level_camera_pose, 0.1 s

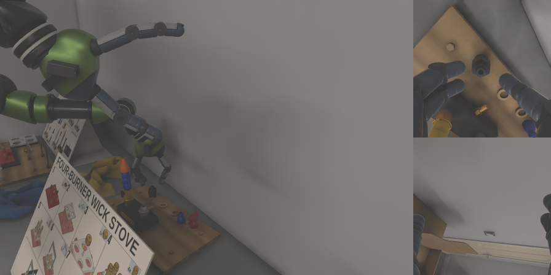R -62 91 423, 97 24 10, 24 -97 3, 126, tips 0 -75 146, 12 74 147, -12 74 147. L -172 490 860, -1 100 0, 100 1 -4, 37, tips 0 28 146, 12 -26 146, -12 -27 147. Base. Camera 562, 0 37 93, 100 0 0
R485523356597524510524403503126t500500500i500500500m500500500 L457623465499600500600501496037t500500500i500500500m500500500 B500500500

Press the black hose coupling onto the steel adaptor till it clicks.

L457629465500600500600500495037
